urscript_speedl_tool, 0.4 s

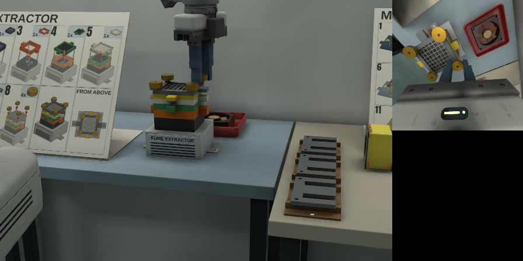R 8 196 1002, 0 100 0, 61 0 79, 23. Base. Camera 1141, 0 30 96, 100 1 0

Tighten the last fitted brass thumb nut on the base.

speedl(in_tool([0.000, 0.003, -0.002, 0.00, 0.00, 0.07]), a=5)
rq_move(167)
set_base([0.000, 0.000, 0.000])
